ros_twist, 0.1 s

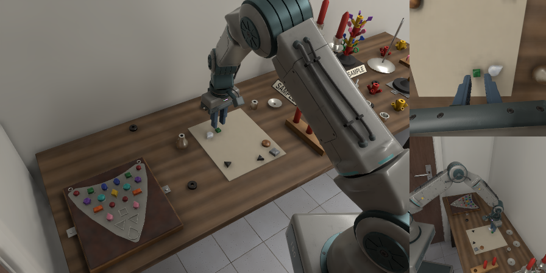R 299 -520 48, 1 1 -100, 83 56 1, 22. Base. Camera 381 229 746, -4 -70 -71, -100 3 2

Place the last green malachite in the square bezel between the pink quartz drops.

twist: {linear: {x: 0.005, y: -0.008, z: -0.014}, angular: {x: 0.00, y: 0.00, z: 0.00}}
gripper: {position: 0.022}
cmd_vel: {linear: {x: 0.000, y: 0.000}, angular: {z: 0.00}}
